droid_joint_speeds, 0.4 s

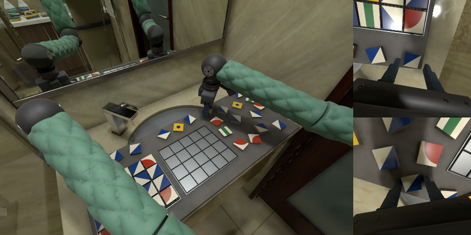R joints 13 11 -21 94 15 -101 -13, 693 -155 31, 0 0 -100, -58 82 0, 54. L joints 13 -5 18 95 -9 -105 -24, 696 356 57, 0 0 -100, 10 100 0, 54. Torso joints 945. Camera 316 236 510, 61 -37 -70, -54 -84 -3

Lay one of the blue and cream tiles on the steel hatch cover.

[0.00, 0.00, 0.00, -0.01, 0.00, -0.01, 0.00, 0.69, 0.00, 0.00, 0.00, 0.00, 0.00, 0.00, 0.00, 0.51, 0.000]
